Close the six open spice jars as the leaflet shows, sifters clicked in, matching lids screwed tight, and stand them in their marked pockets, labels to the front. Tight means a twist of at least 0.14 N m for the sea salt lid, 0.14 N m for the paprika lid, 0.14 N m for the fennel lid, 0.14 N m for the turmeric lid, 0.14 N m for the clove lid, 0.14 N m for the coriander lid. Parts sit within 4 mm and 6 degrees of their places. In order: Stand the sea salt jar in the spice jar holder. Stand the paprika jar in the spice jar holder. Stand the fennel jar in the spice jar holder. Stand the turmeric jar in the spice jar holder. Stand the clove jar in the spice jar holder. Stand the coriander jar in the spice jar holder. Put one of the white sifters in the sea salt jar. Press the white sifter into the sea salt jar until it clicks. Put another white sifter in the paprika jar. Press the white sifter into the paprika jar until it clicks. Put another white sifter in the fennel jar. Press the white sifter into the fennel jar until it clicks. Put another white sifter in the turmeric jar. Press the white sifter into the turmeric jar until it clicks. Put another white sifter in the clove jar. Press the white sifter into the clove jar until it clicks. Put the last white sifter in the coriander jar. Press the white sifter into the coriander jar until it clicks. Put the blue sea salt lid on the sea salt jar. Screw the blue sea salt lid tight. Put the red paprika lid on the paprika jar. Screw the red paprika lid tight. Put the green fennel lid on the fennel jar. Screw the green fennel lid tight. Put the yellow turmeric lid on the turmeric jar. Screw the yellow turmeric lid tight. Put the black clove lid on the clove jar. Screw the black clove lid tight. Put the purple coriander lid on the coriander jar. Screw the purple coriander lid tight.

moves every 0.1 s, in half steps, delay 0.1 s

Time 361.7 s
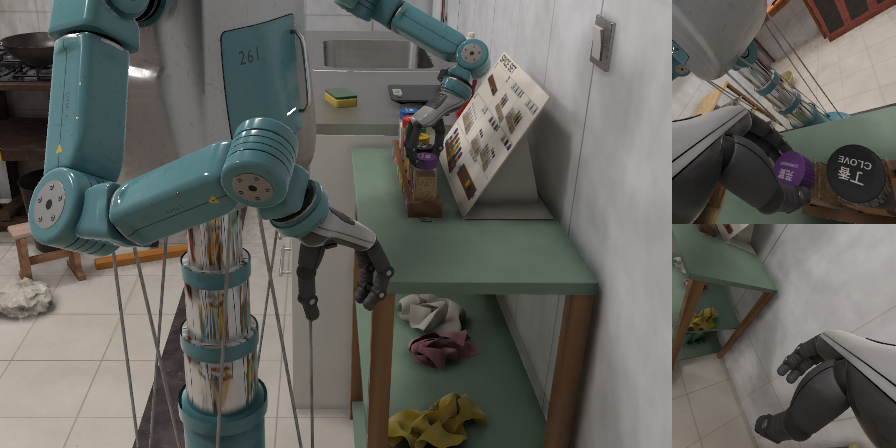C524 R499612455500600500586500551054t515512624i521581626m504581625e422591470 L544634646500600499586501551039t515483625i521428625m504428626e510559688

L500500504500576500500
L500500500500546500500t499483497i500510498m500506498
hold
L500500500500504500500t497482496i500511497m500507498
hold
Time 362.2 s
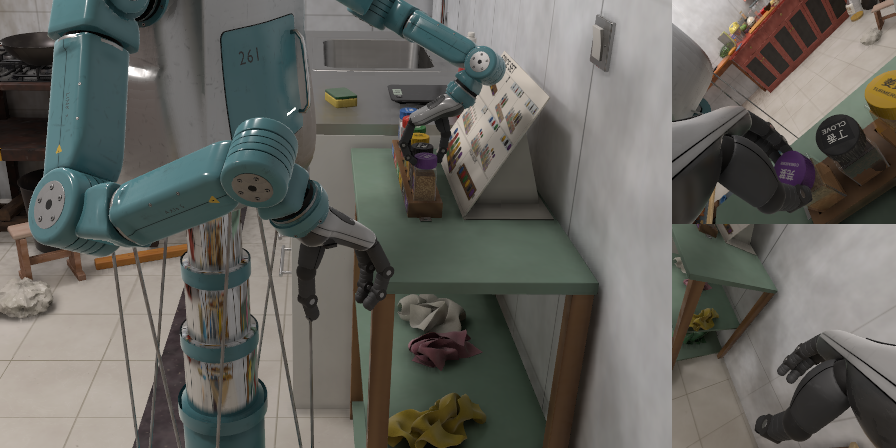C524 R499612456500600500586500551054t515512624i521581626m504581625e422591470 L544634646499600499600501506039t517483625i521428625m503429625e517562682

Lt496480496i500512497m501507498
L500500500502512500500t497476494i500514496m501508497
L500500500500526500500t497475494
L500500500500534500500
L500500500500536500500e513494494
L500500502500536500500
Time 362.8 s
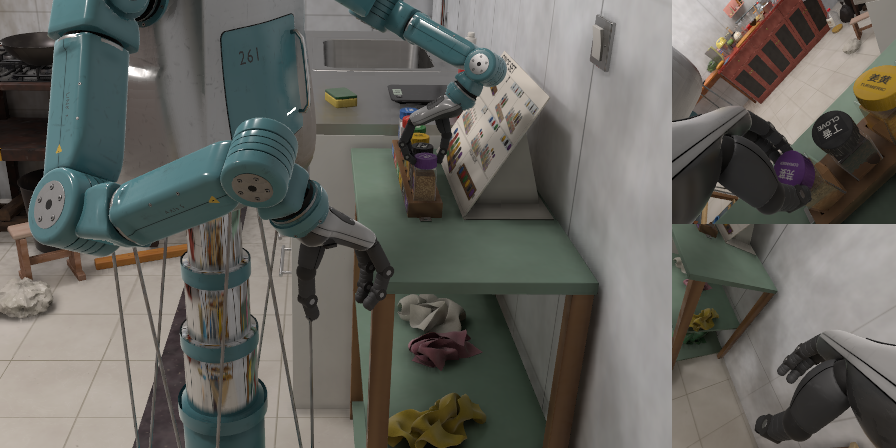C524 R499612456500600500586500551054t515512624i521581626m504581625e422591470 L545634646499600499600501491039t517482624i522429625m503429625e518563681

L500500502500534500500e513492494
L500500502500524500500t495476494m501509497
L500500502500512500500
Lt491476494i500515497
hold
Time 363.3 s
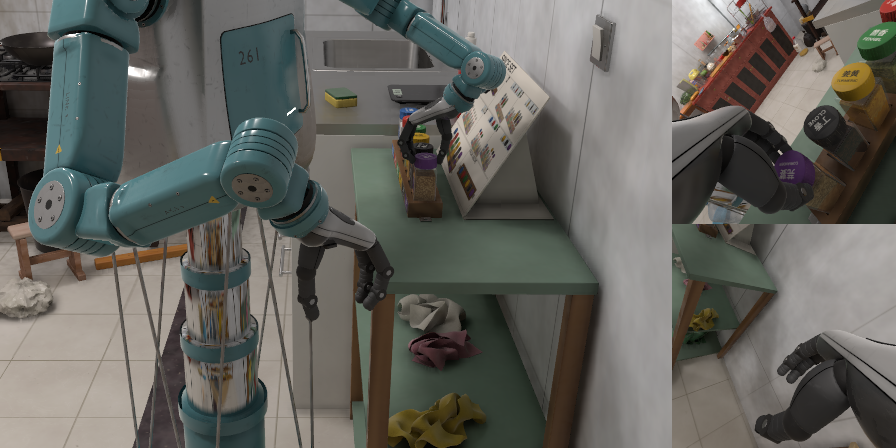C524 R499612455500600500586500551054t515512624i521581626m504581625e422591470 L545635646499600499595501469038t520482624i521428625m503429625e521562680

Lt493479495i500513497m501507498
L500498500t496491499i500505499m501503499
Lt500501500i500500499m500499500
L500496500t500501500i500499500m500499500
L500494500t500501500i500498500m500498500
L500476500t499502500i500498500m500498500e507472507
L498454500500500498500t499504500i500495500m500495500e512452513
L492444499500478498500t497505500i500494500m500492500e505436522
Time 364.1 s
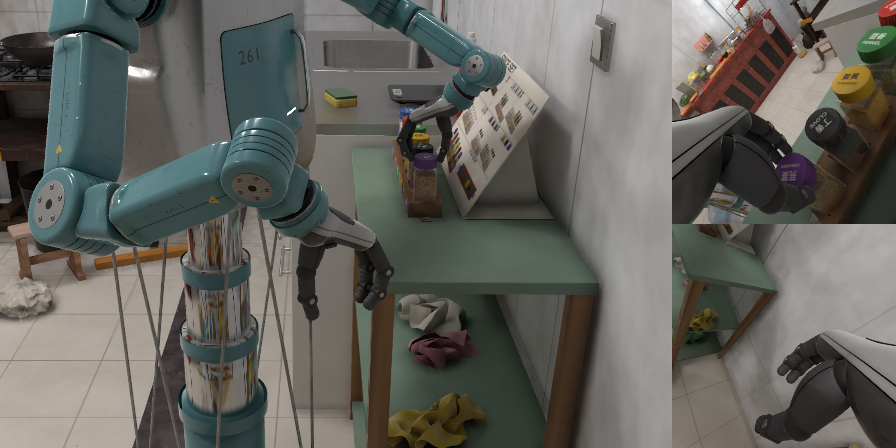C524 R499612456500600500586500551054t515512624i521581626m504581625e422591470 L545632646499600500595501467044t520485625i521426625m503427625e522559680

L480448500500448500500t497502500i500494500
L472452501500424502500t497500500m501496500
L468456500498410502500t498499500
L465460496498402500500e499330494
L468464498500400500500t499500500e486358486
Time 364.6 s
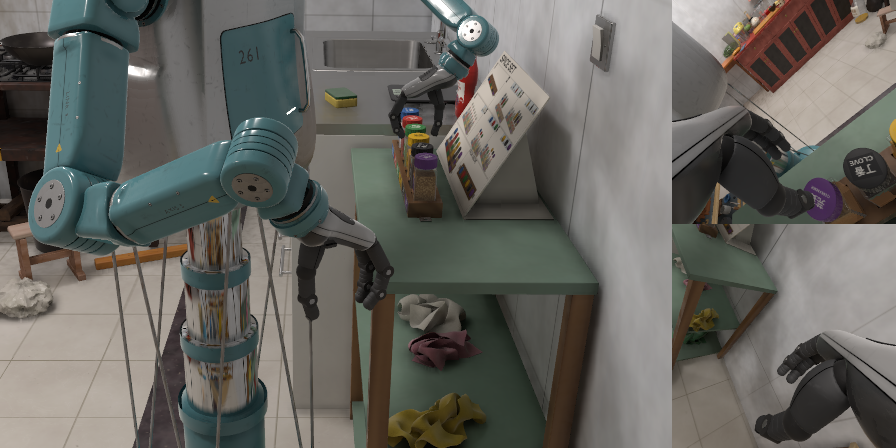C524 R499612456500600500586500551054t515512624i521581626m504581625e422591470 L539619647499600500599501516054t516488625i521419625m504419625e523531686

L472470501500410500500t499500500
L476478505500426500500
L484488504498454500500
L494496501498482500500
hold
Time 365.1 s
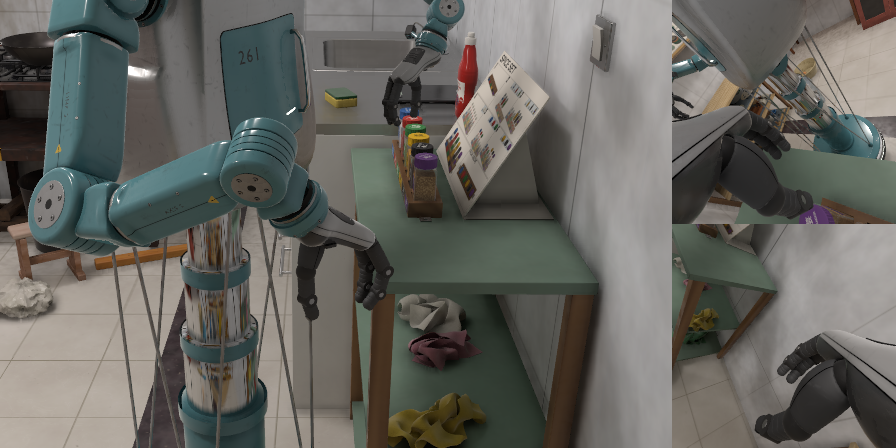C524 R499612456500600500586500551054t515512624i521581626m504581625e422591470 L532612646500600500564500577054t515488625i521419625m504419625e517506684

hold
hold
hold
hold
hold
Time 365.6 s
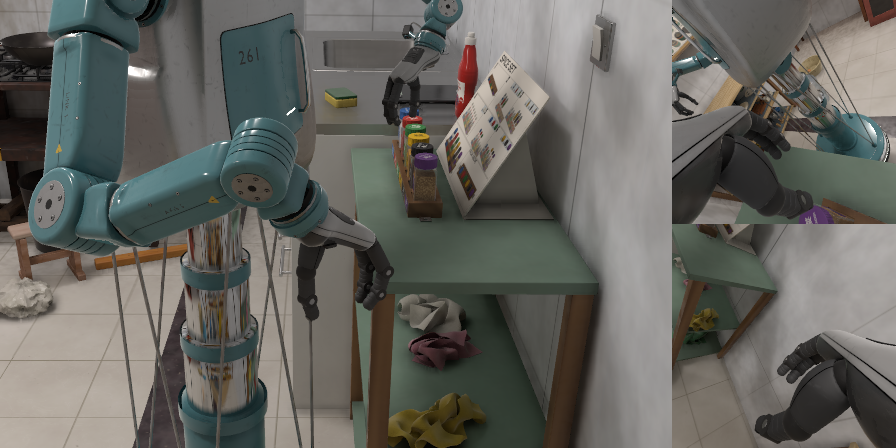C524 R499612456500600500586500551054t515512624i521581626m504581625e422591470 L532612646500600500563500578054t515488625i521419625m504419625e516506684

hold
hold
hold
hold
hold
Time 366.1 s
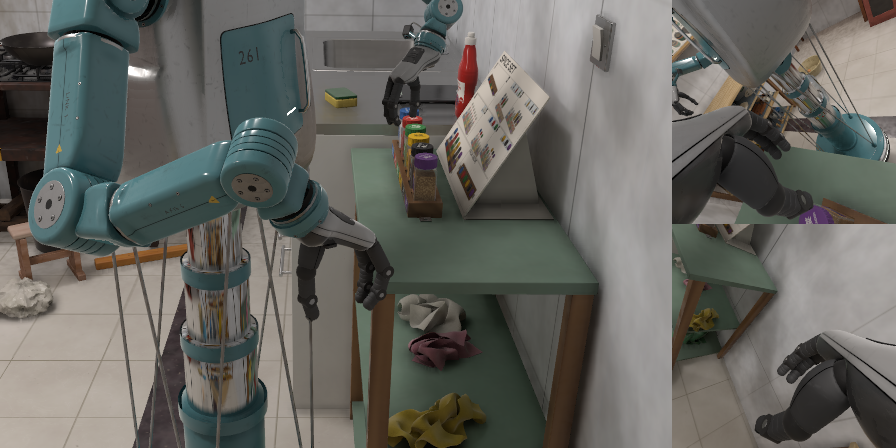C524 R499612456500600500586500551054t515512624i521581626m504581625e422591470 L532612646500600500563500578054t515488625i521419625m504419625e516506684

done
